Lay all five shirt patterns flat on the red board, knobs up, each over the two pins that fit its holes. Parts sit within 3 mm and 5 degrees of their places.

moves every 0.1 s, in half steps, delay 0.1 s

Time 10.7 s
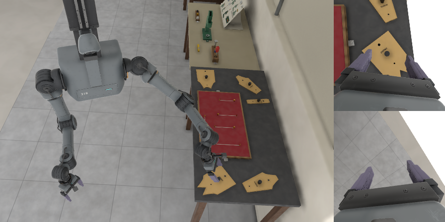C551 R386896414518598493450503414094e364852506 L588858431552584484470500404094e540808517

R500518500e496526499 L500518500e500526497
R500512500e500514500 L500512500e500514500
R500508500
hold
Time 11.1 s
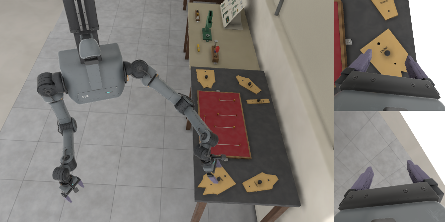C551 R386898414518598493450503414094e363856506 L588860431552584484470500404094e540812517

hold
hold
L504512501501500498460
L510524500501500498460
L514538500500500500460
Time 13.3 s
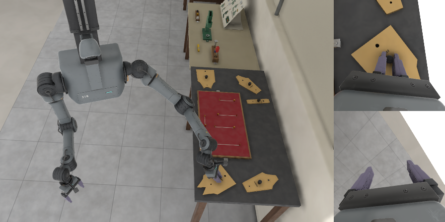C551 R385898415518598493450503414094e363856506 L594871430552584484471500404021e540812518

L501444498
L501436498
L500440500
L500456500
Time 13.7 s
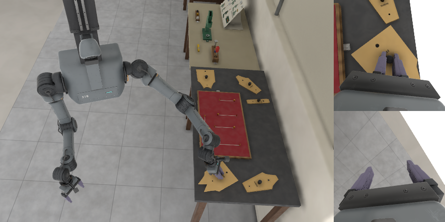C551 R386898414518598493450503414094e363856506 L594858430552584484471500404021e541809516

L500472500
L500486500
hold
L500500500
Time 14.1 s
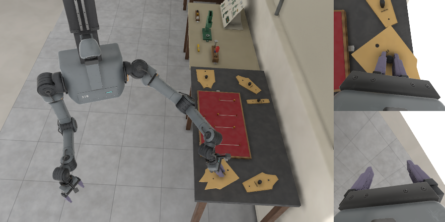C551 R386898415518598493450503414094e363856506 L594855430552584484471500404021e541808515

hold
B499500500
B492503503
B480508507
B466513511
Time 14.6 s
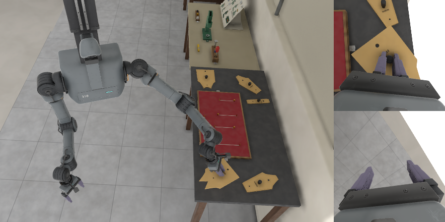C551 R387898417518598493450502413094e364856509 L595855434552584485472500404021e542808521

B455517515
B449520517
B447520518
B450519517
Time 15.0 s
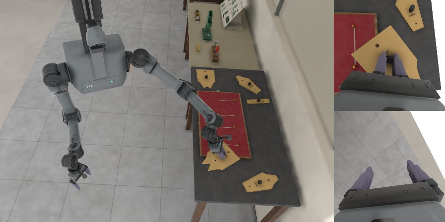C551 R395898441518598494455503411094e367856530 L602856469553584488476500403021e544808551

B457516514
B468512510
B482507506
B493503503
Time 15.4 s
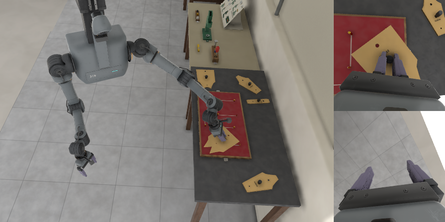C551 R399899458518598495458503409094e368856545 L604856492553584489480501402021e544808571

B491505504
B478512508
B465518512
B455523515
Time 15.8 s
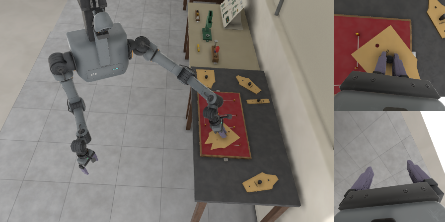C551 R402898465519598495460503408094e370856554 L607855504554584491482500402021e545808584

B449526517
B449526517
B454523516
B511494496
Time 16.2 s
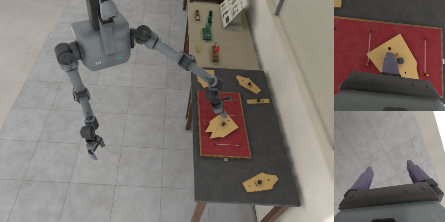C551 R410899491519598496465503406094e373856576 L613855541554584493487501401000e546808616

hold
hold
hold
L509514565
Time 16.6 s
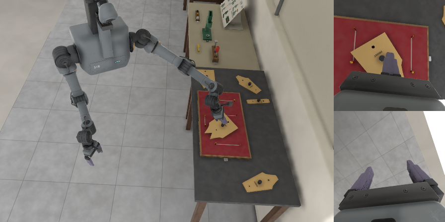C551 R407897476519598494463502407094e372856567 L610855522554584491485499401000e546808602

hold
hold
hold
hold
